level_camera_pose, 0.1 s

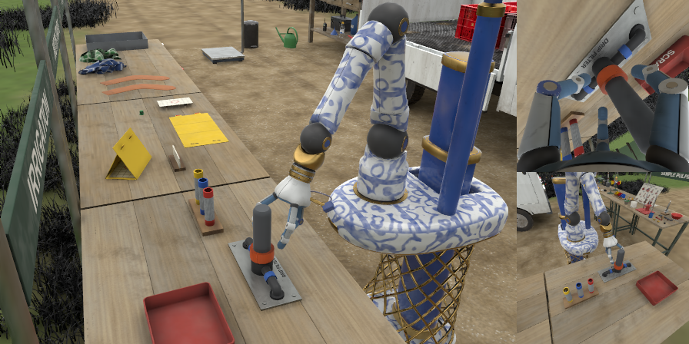R 45 651 921, -36 89 -27, -71 -45 -54, 75, tips 0 -29 147, 47 27 146, -46 27 146. Base. Camera 743, 0 46 89, 100 0 0
R511663480464589473429455446075t500500500i500500500m500500500 B500500500

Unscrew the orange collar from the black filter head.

R512664478459589481418455464075
